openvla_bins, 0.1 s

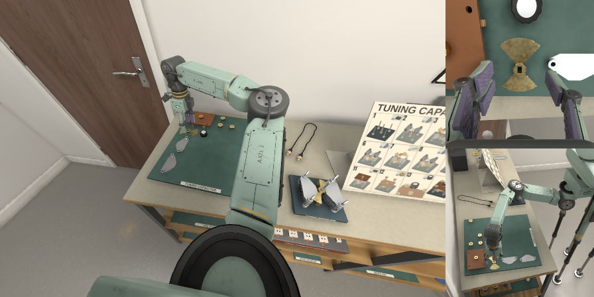R -168 -113 699, 0 67 74, -22 72 -66, 67. Base. Camera 495, 0 -67 -74

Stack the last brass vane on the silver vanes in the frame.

128 131 131 128 128 128 72 128 128 128
